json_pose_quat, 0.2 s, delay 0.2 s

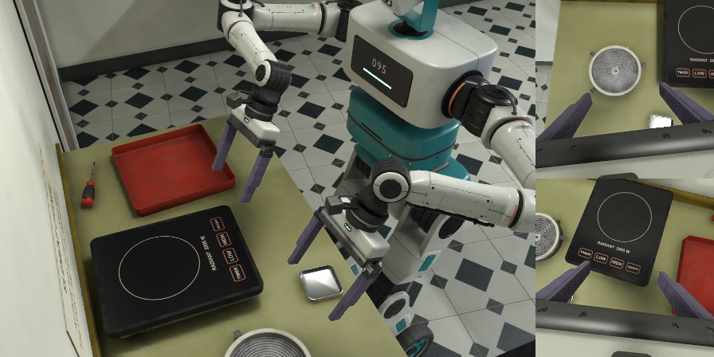R 529 -20 210, 47 7 -88, 0 -100 -8, 128. L 531 317 210, 47 -7 -88, 0 -100 8, 128. Base. Camera 919 788 1035, -38 -63 -68, -86 51 0
{"right": {"position": [0.529, -0.020, 0.210], "rotation": [0.040, -0.970, 0.010, -0.241], "gripper": 0.128}, "left": {"position": [0.531, 0.317, 0.210], "rotation": [0.039, 0.970, 0.009, 0.241], "gripper": 0.128}, "base": [0.000, 0.000, 0.000]}

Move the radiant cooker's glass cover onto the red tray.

{"right": {"position": [0.530, -0.020, 0.210]}, "left": {"rotation": [0.039, 0.970, 0.009, 0.240]}, "base": [0.073, -0.007, -0.197]}
